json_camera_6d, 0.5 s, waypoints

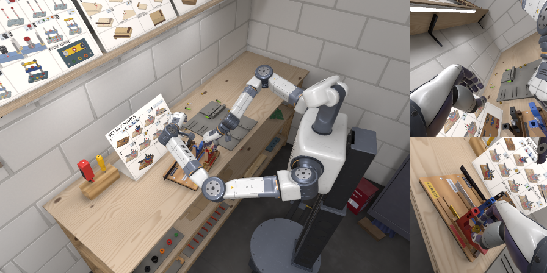R 28 75 1587, 1 72 69, -100 1 1, 6, tips 15 32 124, 15 61 125, 6 43 72, -9 40 64, -21 39 57. L -110 -64 1484, 11 19 98, -16 97 -17, 18, tips 15 -31 124, 21 -64 125, 4 -63 125, -12 -64 122, -27 -66 110. Base. Camera 1253, -1 -72 -70
{"right": {"position": [0.028, 0.075, 1.587], "rotation": [0.004, 0.695, -0.719, -1.000, 0.012, 0.007], "gripper": 0.006, "thumb": [0.015, 0.032, 0.124], "index": [0.015, 0.061, 0.125], "middle": [0.006, 0.043, 0.072], "ring": [-0.009, 0.040, 0.064], "little": [-0.021, 0.039, 0.057]}, "left": {"position": [-0.110, -0.064, 1.484], "rotation": [0.981, 0.134, -0.140, -0.157, 0.973, -0.172], "gripper": 0.018, "thumb": [0.015, -0.031, 0.124], "index": [0.021, -0.064, 0.125], "middle": [0.004, -0.063, 0.125], "ring": [-0.012, -0.064, 0.122], "little": [-0.027, -0.066, 0.110]}, "base": [0.000, 0.000, 0.000]}

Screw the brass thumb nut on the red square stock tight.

{"right": {"position": [0.027, 0.075, 1.586], "rotation": [-0.929, 0.260, -0.263, -0.370, -0.647, 0.666], "gripper": 0.000, "thumb": [0.015, 0.039, 0.122], "index": [0.016, 0.055, 0.124], "middle": [0.007, 0.043, 0.066], "ring": [-0.010, 0.040, 0.058], "little": [-0.021, 0.040, 0.053]}, "left": {"position": [-0.110, -0.063, 1.484], "rotation": [0.981, 0.134, -0.140, -0.157, 0.973, -0.171], "gripper": 0.018, "thumb": [0.015, -0.031, 0.124], "index": [0.021, -0.064, 0.125], "middle": [0.004, -0.063, 0.125], "ring": [-0.012, -0.064, 0.122], "little": [-0.027, -0.066, 0.110]}, "base": [0.000, 0.000, 0.000]}
